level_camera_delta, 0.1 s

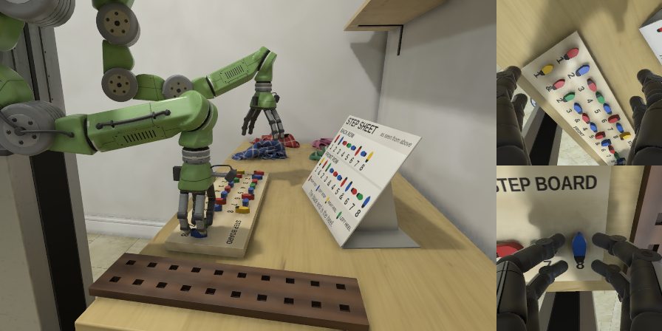R -110 322 651, 0 100 0, -16 0 -99, 29, tips 19 -23 146, 18 22 146, -18 22 146, -18 -23 146. L 53 191 1115, 0 100 0, 74 0 -68, 126, tips 18 74 147, 18 -74 147, -18 -74 147, -18 74 147. Base. Camera 379, 0 27 96, 100 -1 0

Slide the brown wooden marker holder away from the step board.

R504486500500500500533t500482500i500518500m500518500r500482500 L500500500 B500500500
